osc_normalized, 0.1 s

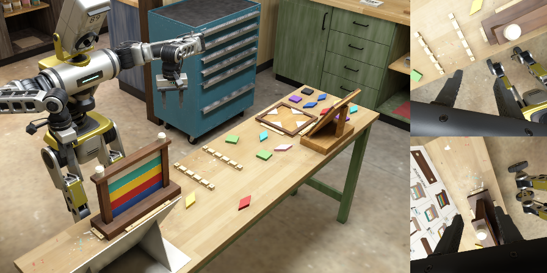R 391 -300 360, 0 0 -100, -99 16 0, 50. L 395 161 359, 0 0 -100, -63 -78 0, 50. Base. Camera 1479 -854 1225, -55 61 -56, 74 67 1

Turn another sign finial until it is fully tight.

done
